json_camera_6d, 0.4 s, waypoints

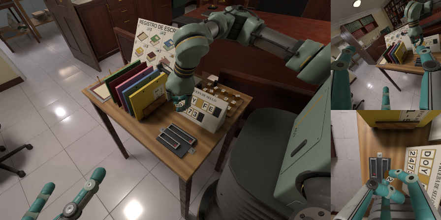R 36 -16 580, -11 63 77, 94 -17 28, 24, tips 0 28 102, 13 9 147, -14 7 148. L -185 100 252, 7 -69 72, 100 1 -8, 142, tips 0 82 147, 71 -41 147, -71 -41 147. Camera 1411, -8 -68 -73
{"right": {"position": [0.036, -0.016, 0.580], "rotation": [-0.309, -0.759, 0.573, 0.944, -0.172, 0.280], "gripper": 0.024, "thumb": [0.000, 0.028, 0.102], "index": [0.013, 0.009, 0.147], "middle": [-0.014, 0.007, 0.148]}, "left": {"position": [-0.185, 0.100, 0.252], "rotation": [-0.047, -0.727, -0.685, 0.996, 0.013, -0.083], "gripper": 0.142, "thumb": [0.000, 0.082, 0.147], "index": [0.071, -0.041, 0.147], "middle": [-0.071, -0.041, 0.147]}}

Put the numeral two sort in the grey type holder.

{"right": {"position": [-0.018, 0.070, 0.605], "rotation": [-0.697, -0.484, 0.530, 0.706, -0.592, 0.388], "gripper": 0.009, "thumb": [0.000, 0.029, 0.103], "index": [0.005, 0.007, 0.144], "middle": [-0.005, 0.007, 0.144]}, "left": {"position": [-0.185, 0.100, 0.252], "rotation": [-0.046, -0.727, -0.685, 0.996, 0.014, -0.083], "gripper": 0.142, "thumb": [0.000, 0.082, 0.147], "index": [0.071, -0.041, 0.147], "middle": [-0.071, -0.041, 0.147]}}
